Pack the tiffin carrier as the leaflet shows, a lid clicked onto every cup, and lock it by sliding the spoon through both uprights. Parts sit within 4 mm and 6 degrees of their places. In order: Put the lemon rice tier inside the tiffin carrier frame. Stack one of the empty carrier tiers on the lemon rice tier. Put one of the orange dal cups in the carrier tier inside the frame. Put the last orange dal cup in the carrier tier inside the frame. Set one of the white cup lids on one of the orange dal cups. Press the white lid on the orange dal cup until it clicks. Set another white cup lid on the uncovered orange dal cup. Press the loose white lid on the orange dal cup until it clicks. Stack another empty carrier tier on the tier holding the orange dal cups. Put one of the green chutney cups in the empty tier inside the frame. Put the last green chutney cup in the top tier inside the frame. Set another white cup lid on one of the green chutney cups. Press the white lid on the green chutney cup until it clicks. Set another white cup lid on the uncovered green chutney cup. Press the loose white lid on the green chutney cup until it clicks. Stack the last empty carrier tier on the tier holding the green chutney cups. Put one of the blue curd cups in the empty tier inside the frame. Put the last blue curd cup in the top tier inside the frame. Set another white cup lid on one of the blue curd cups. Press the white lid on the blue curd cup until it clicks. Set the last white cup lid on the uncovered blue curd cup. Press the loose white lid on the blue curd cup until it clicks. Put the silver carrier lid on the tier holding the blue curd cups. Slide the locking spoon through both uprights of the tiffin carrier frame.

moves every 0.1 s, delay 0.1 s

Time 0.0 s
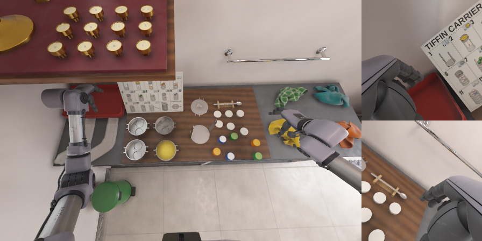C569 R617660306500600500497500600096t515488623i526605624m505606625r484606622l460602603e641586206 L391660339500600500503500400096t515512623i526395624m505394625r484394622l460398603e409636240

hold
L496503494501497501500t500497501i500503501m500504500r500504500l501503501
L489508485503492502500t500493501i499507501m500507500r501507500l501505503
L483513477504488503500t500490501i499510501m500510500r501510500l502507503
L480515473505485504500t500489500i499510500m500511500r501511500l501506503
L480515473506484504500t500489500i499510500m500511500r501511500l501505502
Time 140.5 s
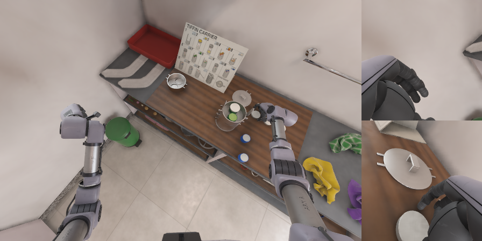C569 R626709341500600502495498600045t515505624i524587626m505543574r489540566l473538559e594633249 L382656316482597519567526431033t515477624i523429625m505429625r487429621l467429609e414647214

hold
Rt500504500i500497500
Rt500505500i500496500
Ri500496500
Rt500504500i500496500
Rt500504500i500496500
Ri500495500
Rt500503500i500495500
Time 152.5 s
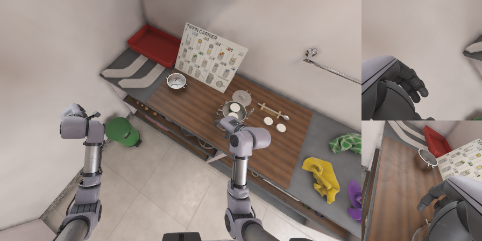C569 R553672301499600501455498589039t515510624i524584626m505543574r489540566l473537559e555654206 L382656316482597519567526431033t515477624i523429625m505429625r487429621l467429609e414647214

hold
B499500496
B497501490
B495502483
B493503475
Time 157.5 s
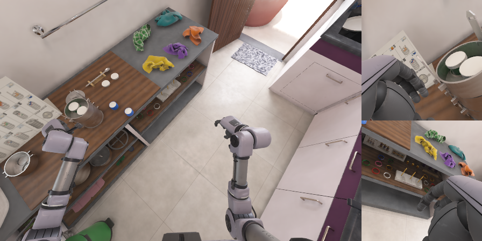C569 R553672301499600501455498589039t515510624i524584626m505543574r489540566l473537559e555654206 L355667300478596516578527444033t515477624i523429625m505429625r487429621l467429609e389633196

L458516476500492501500
L459516476500492501500
L459516476500491501500
L459515476501492501500
L459516476501492502500
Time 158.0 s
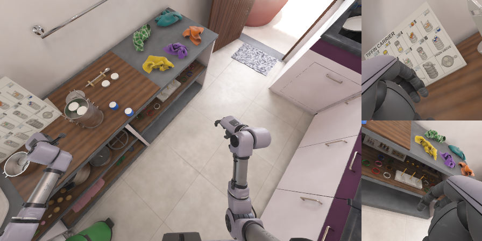C569 R553672301499600501455498589039t515510624i524584626m505543574r489540566l473537559e555654206 L332676287474596513586529457033t515477624i523429625m505429625r487429621l467429609e379622190

L460515477500492502500
L460515477500492501500
L458516477500492501500
L459516477500492501500
L460516476501492501500
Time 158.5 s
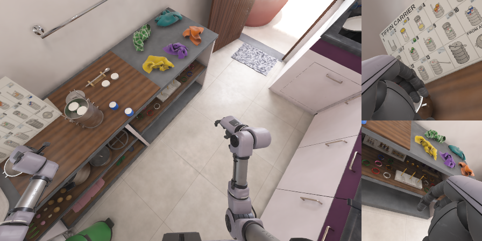C569 R553672301499600501455498589039t515510624i524584626m505543574r489540566l473537559e555654206 L309684274471595509591531471033t515477624i523429625m505429625r487429621l467429609e377620191

L463514478501492501500
L469512482500493501500
L478509488500495501500
L489505494
hold
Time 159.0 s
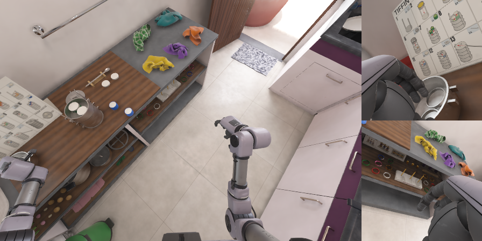C569 R553672301499600502455498589039t515510624i524584626m505543574r489540566l473537559e555654206 L291691263469595506593532483033t515477624i523429625m505429625r487429622l467429609e379623199

hold
L500500500
L500501500
L500509500500500501500
L501517500
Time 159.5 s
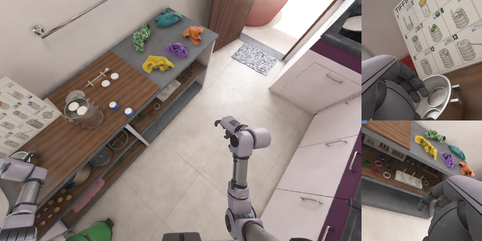C569 R553672301499600501455498589039t515510624i524584626m505543574r489540566l473537559e555654206 L290692263468595506593532483033t515477624i523429625m505429625r487429622l467429609e380624200

L502522501
L501520501
L500518500
L500515500
L500509500
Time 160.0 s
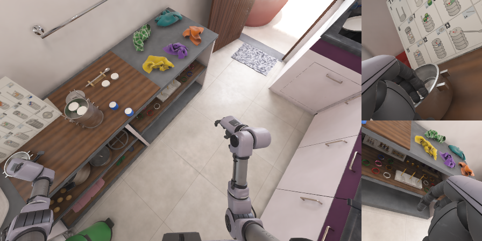C569 R553672301499600501455498589039t515510624i524584626m505543574r489540566l473537559e555654206 L290703263468594506593533483033t515477624i523429625m505429625r487429622l467429609e385629209

hold
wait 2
Li500501500m500501500r500501500l500502500
Lt500497500i500504500m500504500r500505500l501505500
hold
Li500504500m500504500r500505500l501505500
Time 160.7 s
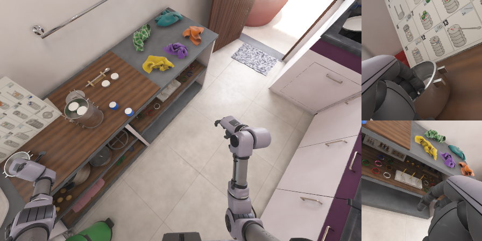C569 R553672301499600501455498589039t515510624i524584626m505543574r489540566l473537559e555654206 L290704263468594506593533483031t515476624i522431625m505430625r487431622l467430609e386630212

Lt500497500i500504500m500504500r500505500l500499500
Li500504500m500504500r500505500
Lt500497500i500504500m500504500r500505500
Lt500497500i500504500m500504500r500505500
Li500504500m500504500r500505500
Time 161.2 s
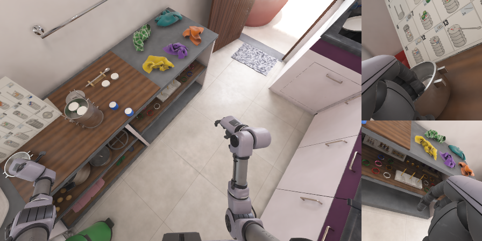C569 R553672301499600501455498589039t515510624i524584626m505543574r489540566l473537559e555654206 L290704263468594506593533483020t515472624i522437625m505437625r488439622l467431609e386630212

Lt500497500i500504500m500504500r500505500
Lt500497500i500504500m500505500r500505500
Lt500497500i500504500m500505500r500505500
Lt500497500i500505500m500505500r500504500
Lt500497500i500505500m500505500r500503500
